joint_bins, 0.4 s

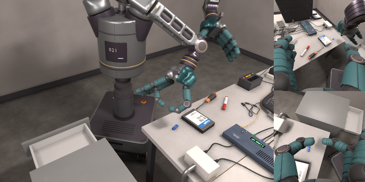R joints -38 94 31 72 85 -84 45, 582 369 375, 57 -36 -74, -45 -89 8, 25, tips 0 -32 207, 37 160 211, 0 21 208, -37 160 211. L joints 84 27 -26 138 85 77 -83, 214 608 545, 87 9 -48, 19 -97 17, 202, tips 0 120 232, 37 -117 234, 0 -117 234, -37 -117 234. Torso joints 189. Camera 1416 382 1052, -81 -15 -57, -19 98 1

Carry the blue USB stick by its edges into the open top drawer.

109 166 124 72 123 134 123 35 128 129 128 128 129 127 128 129 129 128 129 127 128 128 128 128 128 128 128 255 128 128 128 128 128 128 128 128 128 128 128 128 128
